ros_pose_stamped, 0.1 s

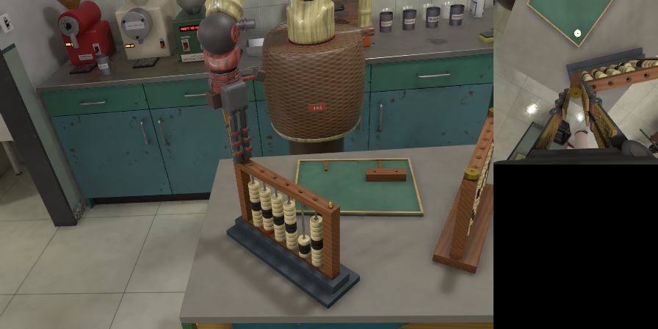R 672 -217 252, 0 1 -100, 83 55 1, 24. Base. Camera 1549 -78 781, -83 -12 -54, -6 99 -12
pose: {position: {x: 0.6724, y: -0.2169, z: 0.2518}, orientation: {x: -0.472, y: -0.881, z: -0.005, w: 0.002}}
gripper: {position: 0.0239}
base: {forward: 0.0000, left: 0.0000, turn_left: 0.000}

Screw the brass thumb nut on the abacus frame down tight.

pose: {position: {x: 0.6735, y: -0.2164, z: 0.2519}, orientation: {x: -0.674, y: -0.739, z: 0.001, w: 0.003}}
gripper: {position: 0.0141}
base: {forward: 0.0002, left: 0.0000, turn_left: 0.000}
